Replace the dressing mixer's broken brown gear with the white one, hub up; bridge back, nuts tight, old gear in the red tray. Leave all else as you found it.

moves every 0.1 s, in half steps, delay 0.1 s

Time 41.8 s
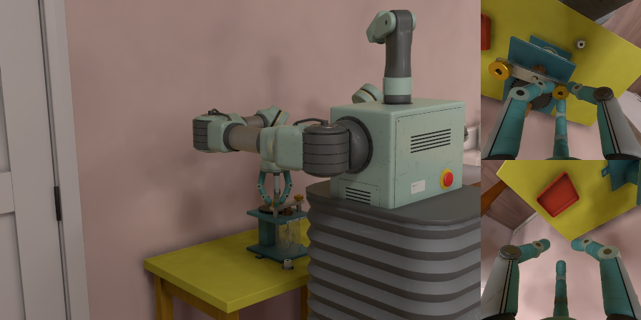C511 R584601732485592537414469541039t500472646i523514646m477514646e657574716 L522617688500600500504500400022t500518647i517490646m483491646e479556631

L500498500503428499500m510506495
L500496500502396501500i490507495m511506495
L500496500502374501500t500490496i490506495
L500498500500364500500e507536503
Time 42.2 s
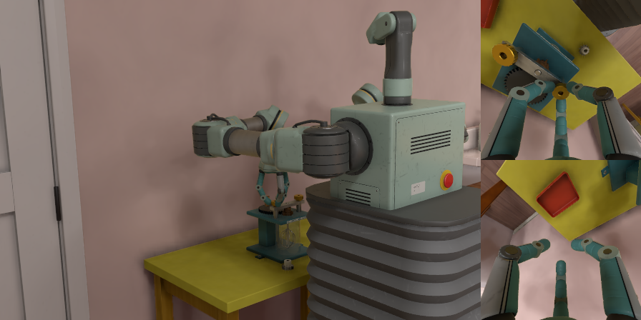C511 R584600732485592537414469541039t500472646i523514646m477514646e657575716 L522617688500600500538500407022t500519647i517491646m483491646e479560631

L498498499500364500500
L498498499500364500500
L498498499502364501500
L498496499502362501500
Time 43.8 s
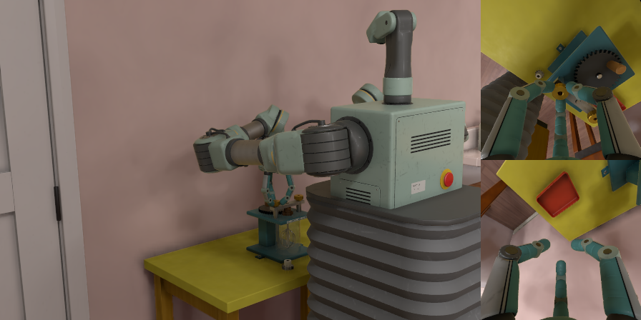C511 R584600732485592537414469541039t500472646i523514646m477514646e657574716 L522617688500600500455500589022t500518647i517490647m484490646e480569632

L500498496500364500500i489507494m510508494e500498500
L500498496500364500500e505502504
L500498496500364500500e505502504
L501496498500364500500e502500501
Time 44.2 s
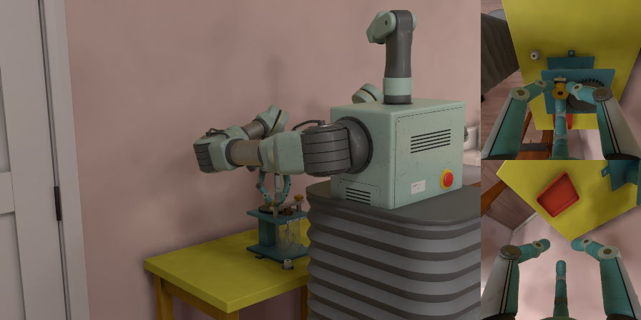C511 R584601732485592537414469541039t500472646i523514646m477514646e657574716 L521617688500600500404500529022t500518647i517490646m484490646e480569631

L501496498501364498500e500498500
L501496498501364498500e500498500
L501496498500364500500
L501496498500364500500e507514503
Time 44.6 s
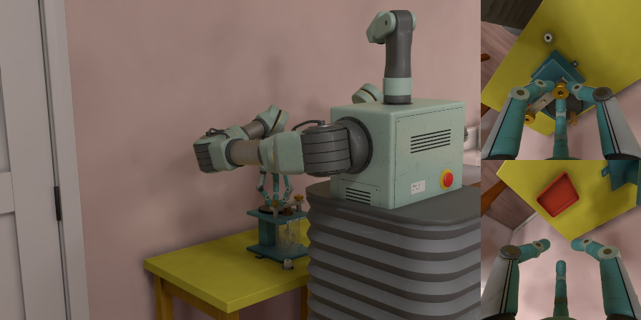C511 R584600732485592537414469541039t500472646i523514646m477514646e657574716 L521617688500600500413500451022t500518647i517491646m484491646e480569631

L501498498500362500500
L501496498501370498500t500493497i492505497m507505497
L501496498501408498500t500497499i497502499m503502499
L499496497500460500500t500501500i501499500m500499500
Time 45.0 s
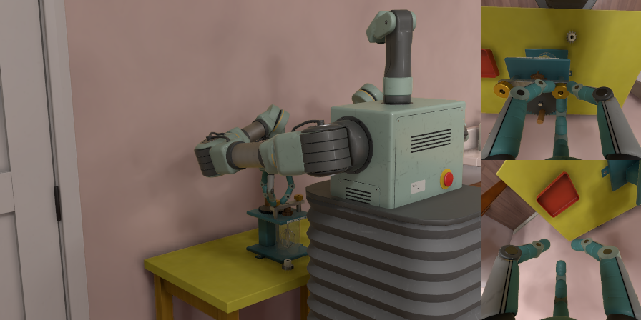C511 R584600732485592537414469541039t500472646i523514646m477514646e657574716 L522617688500600500474500403022t500519647i517491646m484491646e481572632

L499498497502532501500t500502500i502499500m499499500
L499498497502588501500t500503500i503498500m497498500
L499498497502624501500t500503500i504498500m496498500
L499496497500636500500t500505499i503498500m496497500
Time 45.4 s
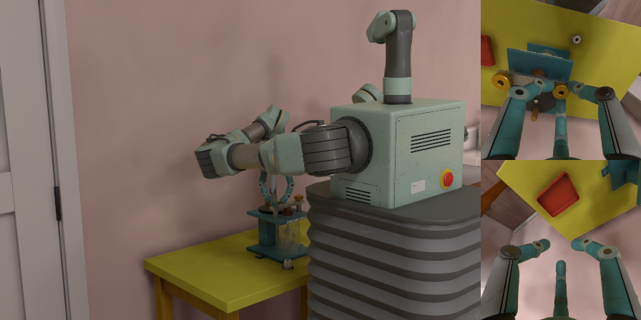C511 R584601732485592537414469541039t500472646i523514646m477514646e657574716 L522617688500600500473500404027t500522647i519490647m482490646e481572632

L500496496500638500500t500503499i502498500
L500496496500638500500
L500498496500638500500
L501498498500638500500
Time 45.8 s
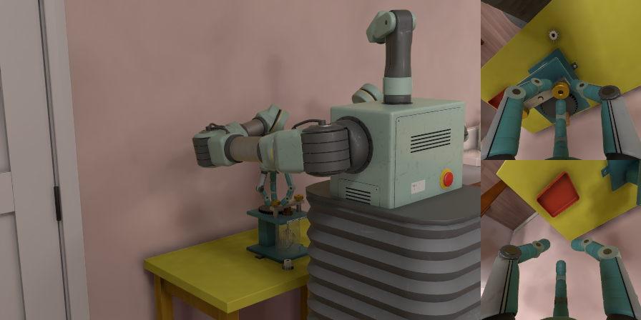C511 R584600732485592537414469541039t500472646i523514646m477514646e657574716 L522617688500600500407500462035t500526646i522488647m478487646e479563631

L501498498500638500500e501472503
L499496497502638501500
L500498496502640501500
L499496497502640501500
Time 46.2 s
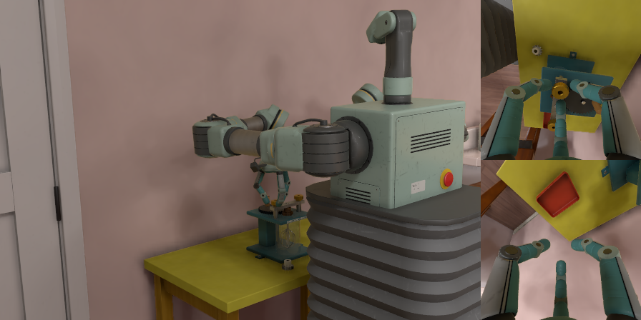C511 R584601732485592537414469541039t500472646i523514646m477514646e657574716 L522617688500600500405500533035t500526646i522487647m478487646e479559631

L499498497500640500500
L499496497500638500500
L500496496500638500500
L500496496502638501500
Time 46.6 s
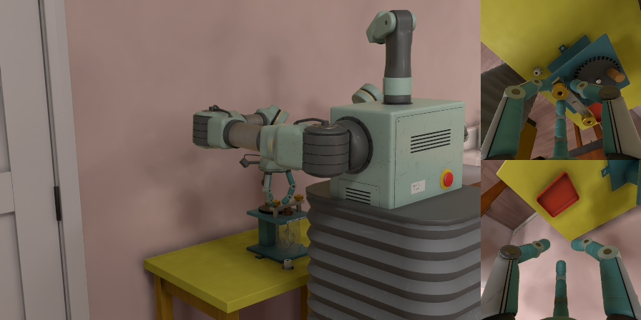C511 R584600732485592537414469541039t500472646i523514646m477514646e657574716 L521617688500600500460500592035t500526646i522487647m478487646e479553631

L500498496502638501500
L500498496500638500500e505482503
L499498497500640500500
L501498498500640500500
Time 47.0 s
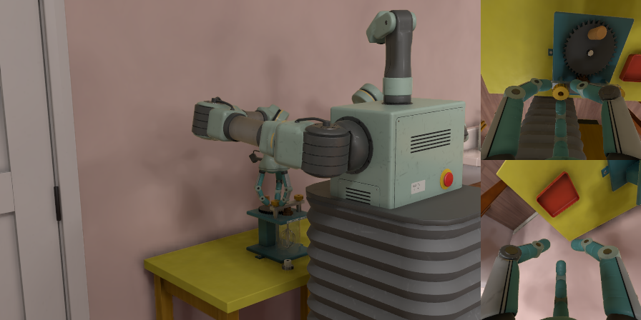C511 R584601732485592537414469541039t500472646i523514646m477514646e657574716 L521617688500600500540500592035t500526646i522487647m478487646e480548631

L501496498502640501500
L501496498502638501500
L500496496500638500500
L500498496500638500500
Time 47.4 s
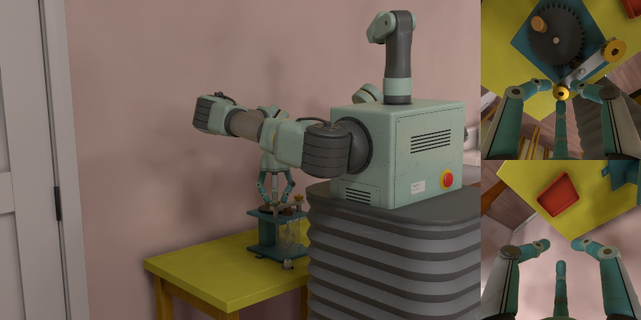C511 R584601732485592537414469541039t500472646i523514646m477514646e657574716 L522617688500600500594500533035t500526646i522487647m478487646e480544632

L500498496500640500500
L499498497502640501500
L499496497500640500500
L499498497500638500500
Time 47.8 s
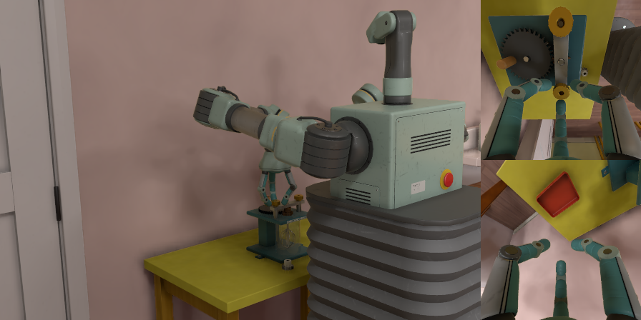C511 R584600732485592537414469541039t500472646i523514646m477514646e657574716 L522617688500600500588500453035t500526646i522487647m478487646e482541632

L499496497500638500500
L500498496502632501500t500496500i496502500m503502500
L500498496502594501500m504503500
L502498496500550500500t500496500i495502500
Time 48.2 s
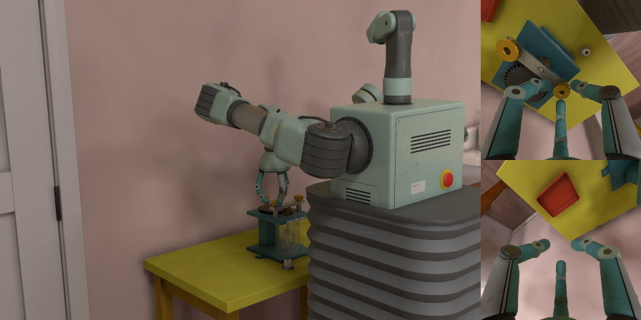C511 R584601732485592537414469541039t500472646i523514646m477514646e657574716 L521617688500600500518500402032t500524646i521488647m479488647e483537632

L501496498500516500500t500496500i495503500m504502500
Lt500495500i495503500m504502500
Lt500501500i498502500m504502500
L499498497t500498499i497502498m502501499
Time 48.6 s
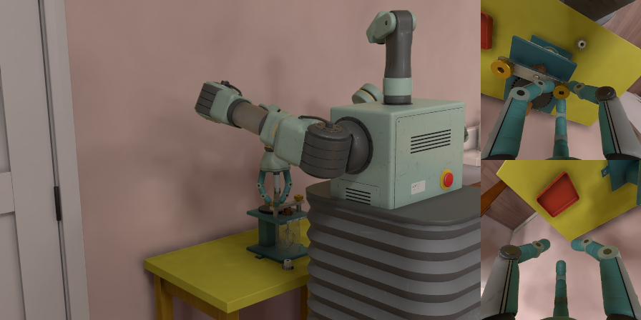C511 R584600732485592537414469541039t500472646i523514646m477514646e657574716 L522617688500600500504500400024t500521647i517490648m483490647e483537632

Lt500494497i493504496m506503497
L500498496500492500500t500490496i489506494m510505495
L500498496500454500500t500490496i488507494m510506495e498516504
L500496496500412500500m510506495
L499496497500380500500
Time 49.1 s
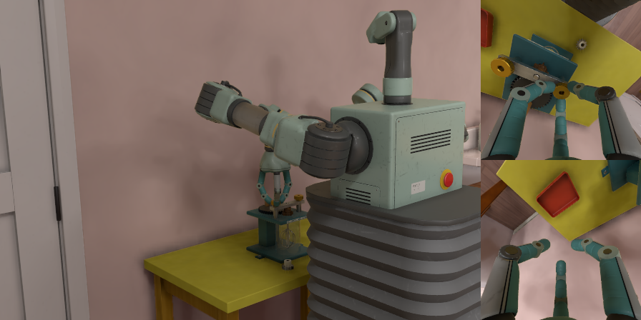C511 R584600732485592537414469541039t500472646i523514646m477514646e657574716 L522617688500600500518500402022t500520646i516491646m484490646e482539632

L499496497500368500500m509507495
L499496497500364500500i489506495
L500496496501362498500
L502496496501362498500
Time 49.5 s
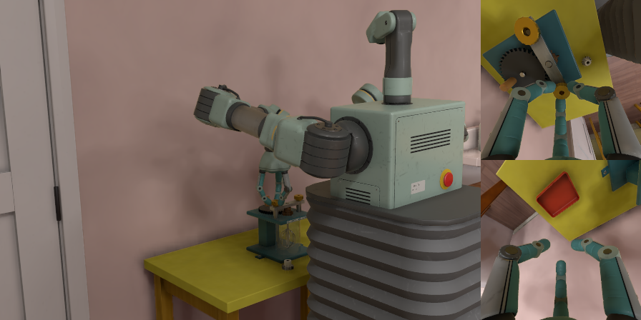C511 R584601732485592537414469541039t500472646i523514646m477514646e657574716 L521617688500600500575500434022t500520646i516491646m484490646e482540632

L502496496500362500500
L502496496500364500500
L501496498500364500500
L501496498500364500500m510508495e494530499
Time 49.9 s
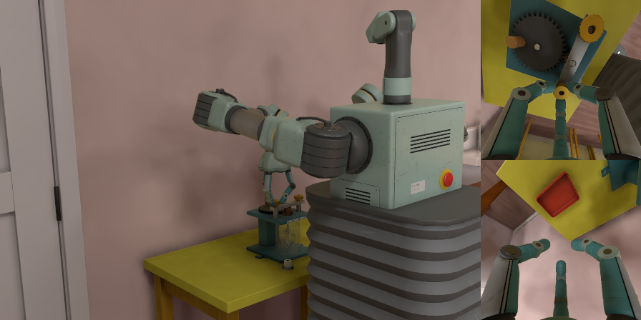C511 R584600732485592537414469541039t500472646i523514646m477514646e657574716 L521617688500600500600500509022t500520646i516491646m484490646e481543632

L501496498500362500500
L501496498500362500500
L501498498502364501500
L501496498502364501500
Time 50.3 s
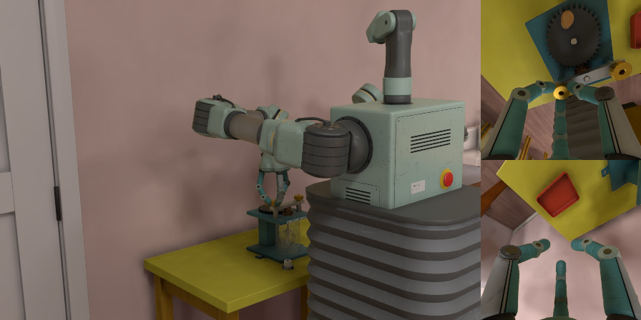C511 R584600732485592537414469541039t500472646i523514646m477514646e657574716 L521617688500600499553500585022t500520646i515490647m483490647e480548632

L501496498502364501500
L500496500501362498500
L500496500501362498500m510509494
L500498500501362498500
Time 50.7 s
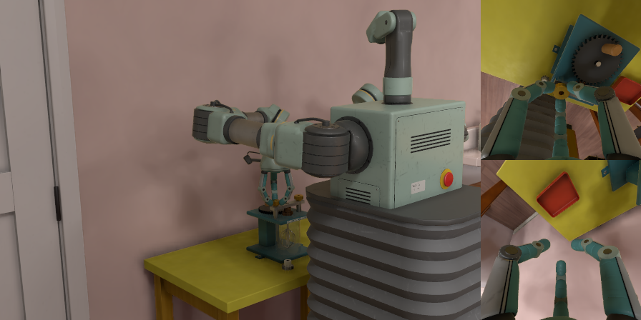C511 R584600732485592537414469541039t500472646i523514646m477514646e657574716 L522617688500600500476500597022t500519646i516490647m484490647e479552631

L498496499500364500500
L498496499500364500500
L498496499500364500500e502538501
L498496499500362500500
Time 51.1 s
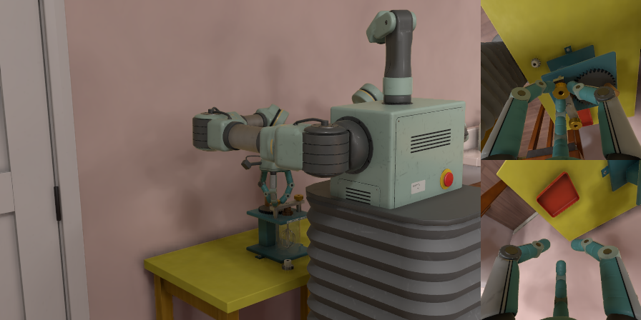C511 R584600732485592537414469541039t500472646i523514646m477514646e657574716 L522617688501600500419501558022t500519646i516490647m484490646e479556631

L498496499500362500500
L498496499500362500500
L499496497500364500500
L499496497500364500500
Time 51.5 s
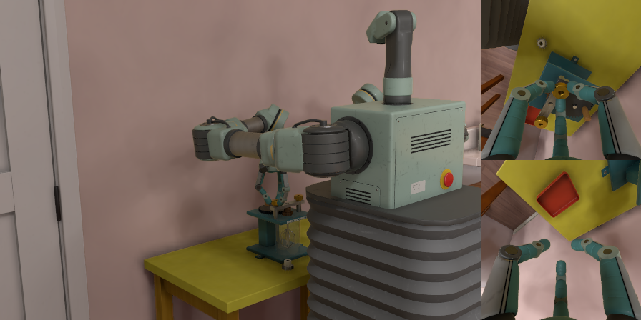C511 R584600732485592537414469541039t500472646i523514646m477514646e657574716 L522617688501600500402501481022t500520646i516491647m484490646e479562631

L499496497500364500500
L499496497500364500500
L499498497500370500500t500494497i491504495m506507496
L500498496499408502500t500498499i497501499m502502499e510530502
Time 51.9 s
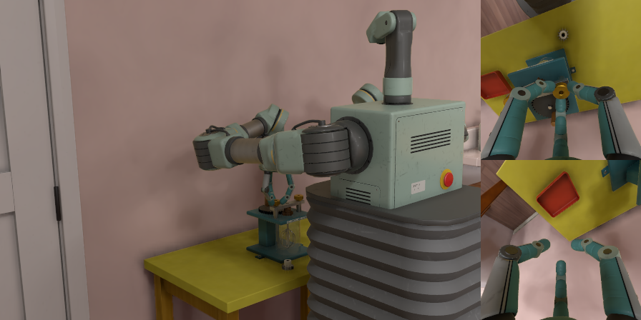C511 R584601732485592537414469541039t500472646i523514646m477514646e657574716 L522617688501600500446500416022t500520646i516491647m484491646e480568632

L498498495499460502500t500501500i501500500m499499500
L498498495499532502500t500502500i502499500m498499500
L500498496500588500500t500503500i503498500m497499500
L500498496500624500500t500504500i503498500m496498500
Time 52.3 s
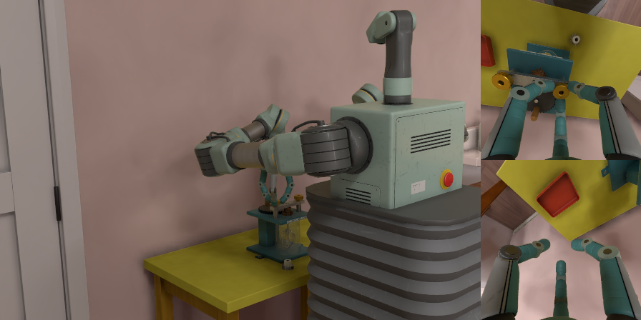C511 R584601732485592537414469541039t500472646i523514646m477514646e657574716 L522617688500600500477500403026t500522646i518490647m483489646e481571632

L500498496500636500500i505497500m496498500
L500498496500638500500i503498500
L499498497500638500500
L499496497500638500500
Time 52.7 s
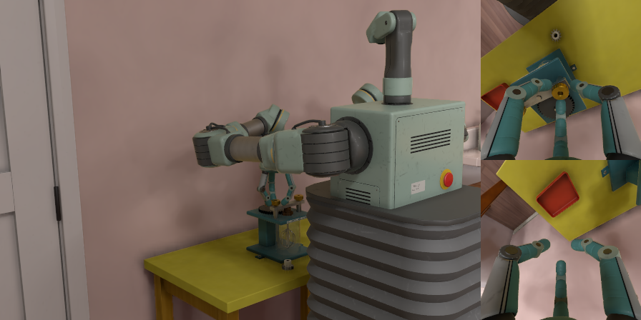C511 R584600732485592537414469541039t500472646i523514646m477514646e657574716 L521617688500600500416500445034t500525647i522487647m479488646e480565632

L499496497500638500500
L499496497500640500500e498470499
L500498496500640500500
L502498496500640500500
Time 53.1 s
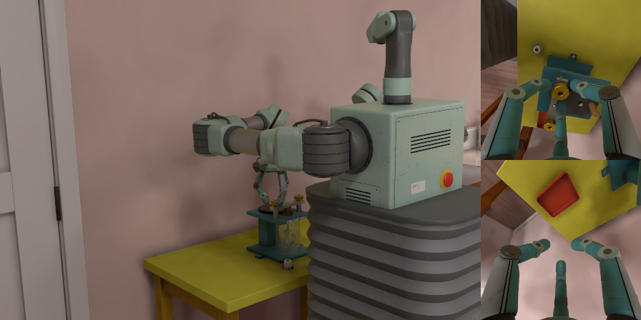C511 R584601732485592537414469541039t500472646i523514646m477514646e657574716 L521617688500600500403500524035t500526647i523487647m478487646e479558631

L502496496500638500500
L501496498500638500500
L499498497500638500500
L499498497500638500500
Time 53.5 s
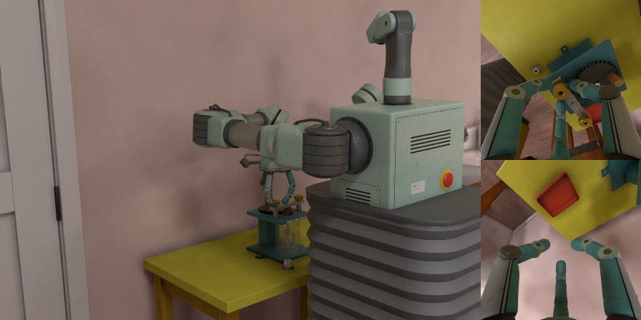C511 R584600732485592537414469541039t500472646i523514646m477514646e657574716 L522617688500600500452500588035t500526647i523487647m478487646e479553631

L500498496500638500500
L500496496500640500500
L500496496500640500500e504486502
L499496497500640500500
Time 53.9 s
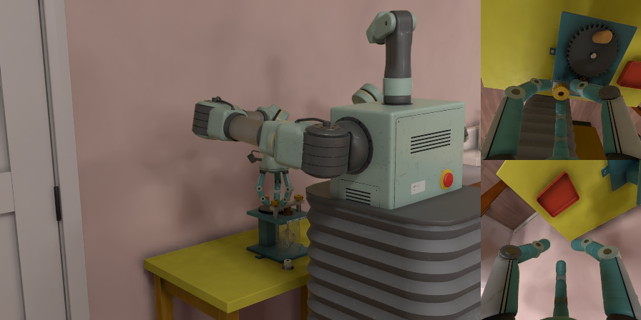C511 R584601732485592537414469541039t500472646i523514646m477514646e657574716 L521617688500600500531500595035t500526647i523487647m478487646e480548631

L501498498500638500500
L499498497500638500500
L500498496500638500500
L499496497500640500500
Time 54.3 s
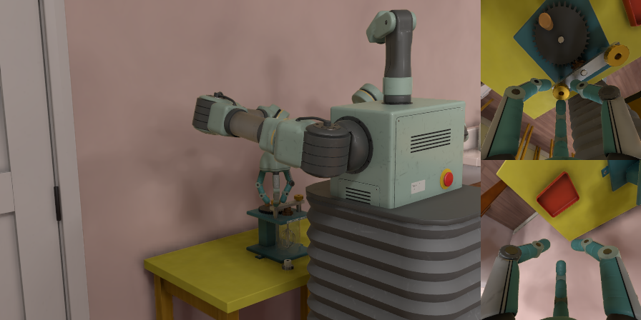C511 R584601732485592537414469541039t500472646i523514646m477514646e657574716 L521617688500600500591500542035t500526647i523487647m478487646e480544632

L502498496500640500500
L501498498500638500500
L499498497500638500500
L499498497500638500500
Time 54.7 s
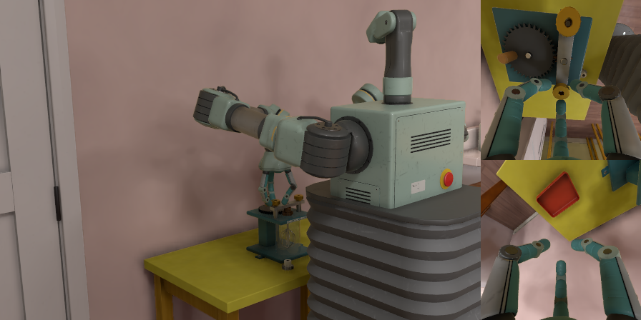C511 R584601732485592537414469541039t500472646i523514646m477514646e657574716 L522617688500600500592500461035t500526647i523487647m478487646e482541632

L500496496500640500500
L500496496500640500500
L500498496500632500500t500496500i496503499m503502500
L499498497500594500500t500495500i495503499m504502500
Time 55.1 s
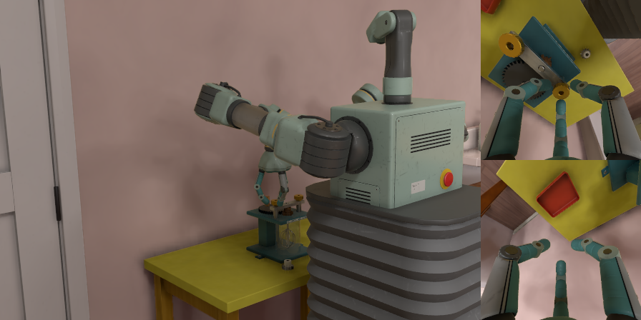C511 R584601732485592537414469541039t500472646i523514646m477514646e657574716 L521617688500600500534500406035t500526647i523487647m478487646e483538632

L501498498500550500500t500495500i495503500
Lt500495500i496502500m504502500
Lt500495500i496502500m504502500
Lt500501500i498501500m504502500
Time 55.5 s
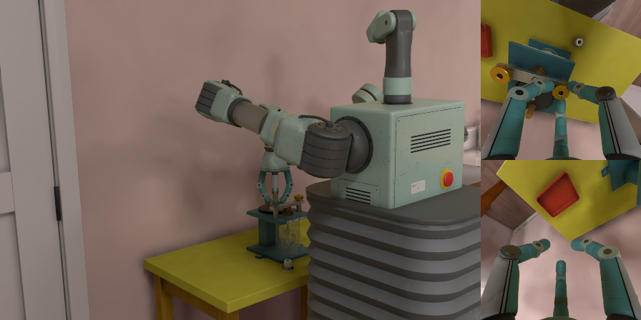C511 R584600732485592537414469541039t500472646i523514646m477514646e657574716 L522617688500600500493500400025t500521647i518490647m482489646e483537632

Lt500498499i498501499m501501499
Lt500494497i494504497m505503497
L500498496500498500500t500492497i492505496m507504496
L500496496502484501500
L500494496502464501500
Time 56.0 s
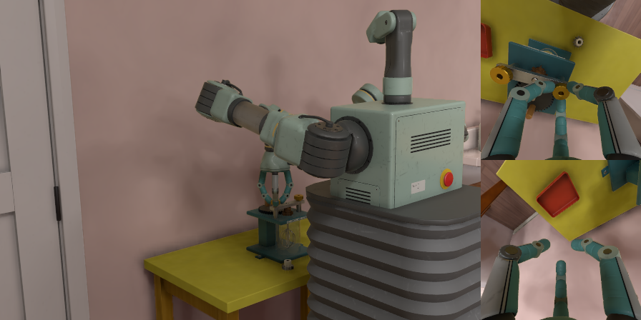C511 R584601732485592537414469541039t500472646i523514646m477514646e657574716 L522617688500600500495500400022t500519646i517490646m484490646e483537632

L499494497502428501500
L499494497500396500500m506505497e496516500
L499494497501374498500t500493497i491505496m507506496
L499494497503368499500t500492497i490506495m508506496
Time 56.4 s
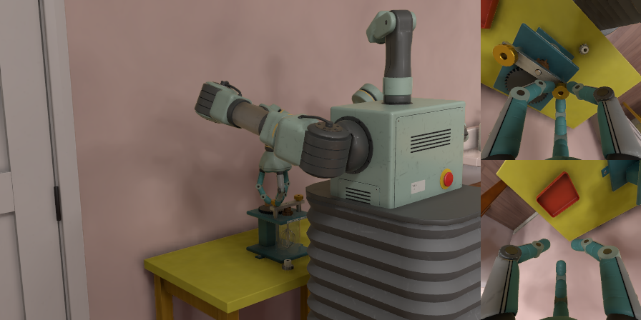C511 R584601732485592537414469541039t500472646i523514646m477514646e657574716 L522617688500600500537500407022t500519647i517491647m484490646e483537632

L500494496503366499500t500491496i489506494m510506495
L500494496500364500500
L500494496500364500500
L499494497500364500500
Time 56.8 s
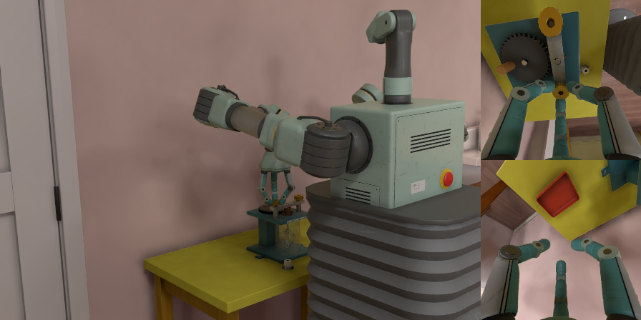C511 R584601732485592537414469541039t500472646i523514646m477514646e657574716 L521617688500600500592500462022t500519647i517491646m484490646e481540632

L499492497502364501500
L499492497503364499500
L499492497503364499500e494526499
L499492497501364498500
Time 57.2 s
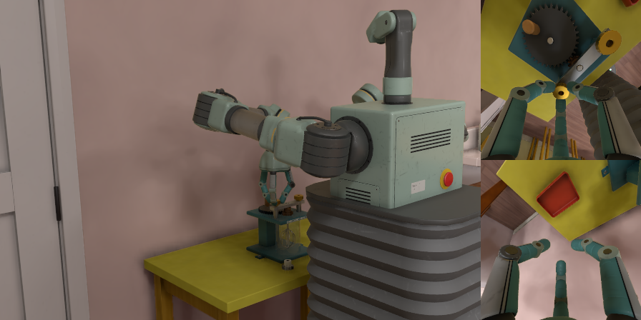C511 R584601732485592537414469541039t500472646i523514646m477514646e657574716 L521617688500600500592500540022t500519647i516491646m484491646e481543632

L499492497500364500500
L499492497500364500500
L499492497502364501500
L499492497502364501500
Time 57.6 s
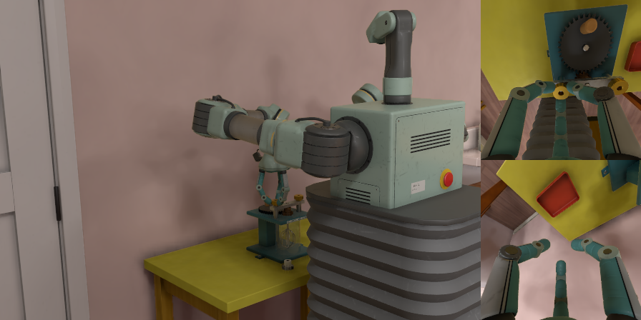C511 R584601732485592537414469541039t500472646i523514646m477514646e657574716 L522616688500600500525500597022t500519646i516491646m484490646e480548631

L499492497502364501500
L499492497501364498500i490506495m510507495
L500492496501364498500e499532502
L500492496501364498500e499536502
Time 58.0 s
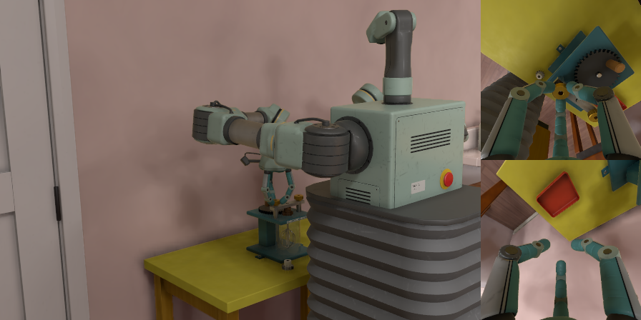C511 R584601732485592537414469541039t500472646i523514646m477514646e657574716 L522616688500600500457500590022t500519646i516490646m484490646e479551631

L500492496500364500500
L500492496500364500500
L500492496500364500500
L500492496502364501500
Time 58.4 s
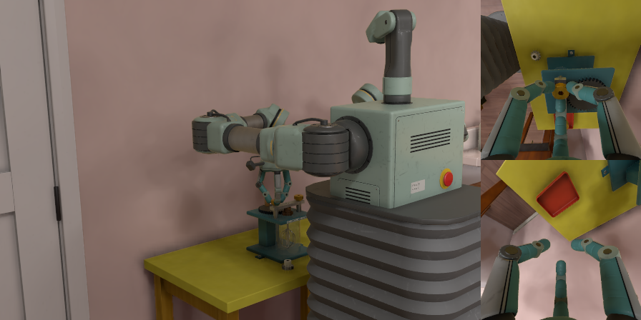C511 R584601732485592537414469541039t500472646i523514646m477514646e657574716 L522616688500600500405500531022t500519646i516490646m483490646e479557631

L500492496500364500500
L499490497500364500500
L499490497501364498500
L499490497502364501500e509536504
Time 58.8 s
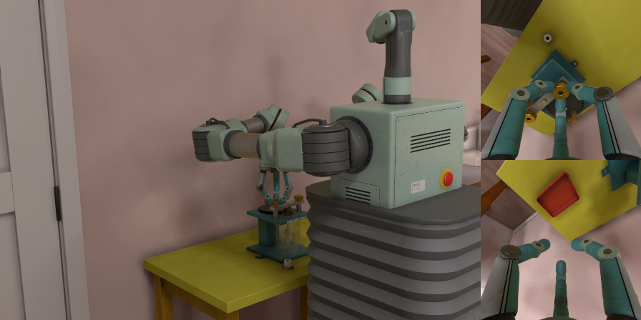C511 R584601732485592537414469541039t500472646i523514646m477514646e657574716 L522616688500600500412500453022t500519646i516490647m484490646e479562631

L500492496502364501500e511538505
L500490496500372500500e513536506
L500490496501410498500
L500492496500452500500
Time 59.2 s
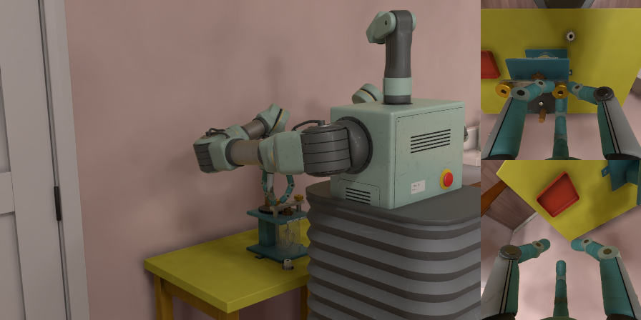C511 R584601732485592537414469541039t500472646i523514646m477514646e657574716 L521616688500600500471500404022t500519646i517490647m484490646e480569632

hold
hold
hold
L500494496t500494497i491505496m507506496
L500498496500510500500t500498499i497502499m502502499
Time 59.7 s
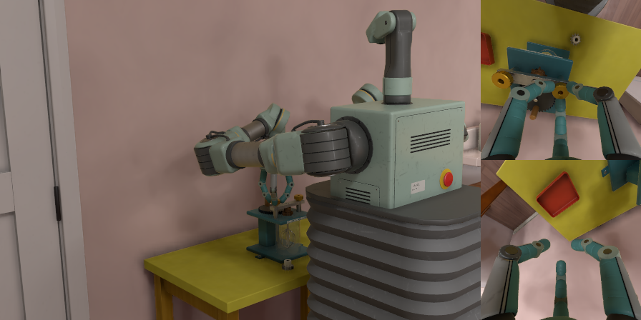C511 R584601732485592537414469541039t500472646i523514646m477514646e657574716 L521616688499600500483500401022t500519646i517491647m484490646e481571632

L500498496500548500500t500501500i501500500m499500500
L500498496500592500500t500502500i502499500m498499500
L499496497500624500500t500503500i503499500m498498500
L499498497500636500500t500504500i504498500m497498500
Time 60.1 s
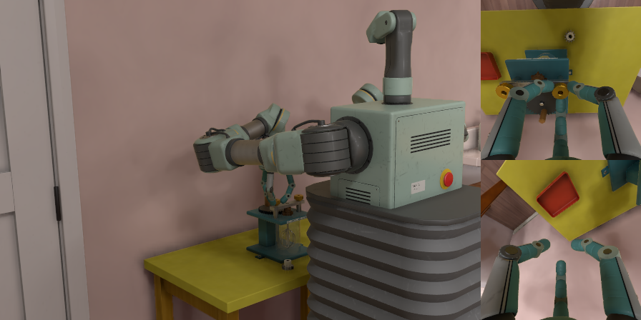C511 R584600732485592537414469541039t500472646i523514646m477514646e657574716 L521616688499600500444500417027t500521647i519489647m482489647e480567631

L499498497500638500500t500504500m496497500
L500498496500638500500t500503500m497498500
L500498496500638500500m498499500
L499496497500638500500
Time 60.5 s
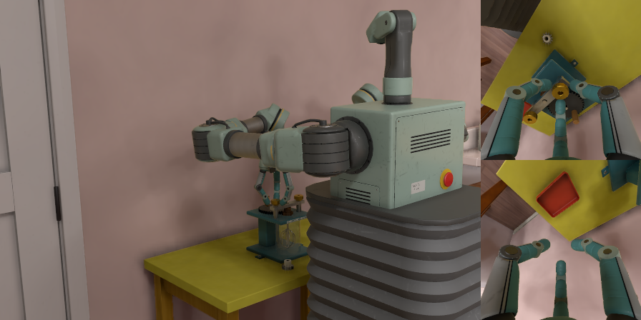C511 R584601732485592537414469541039t500472646i523514646m477514646e657574716 L521616688500600500403500474034t500525647i522487647m478487647e479562631

L499498497499638502500
L501496498499638502500
L502498496499638502500e504472502
L502498496500640500500
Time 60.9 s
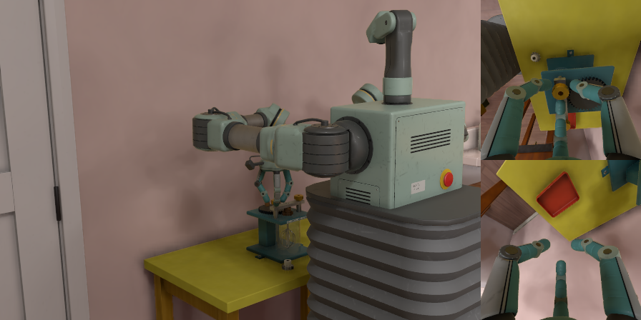C511 R584601732485592537414469541039t500472646i523514646m477514646e657574716 L521616688499600500415499553035t500525647i522487647m478487647e479555631

L500498496500640500500
L499496497500640500500
L499496497500638500500
L499498497500638500500
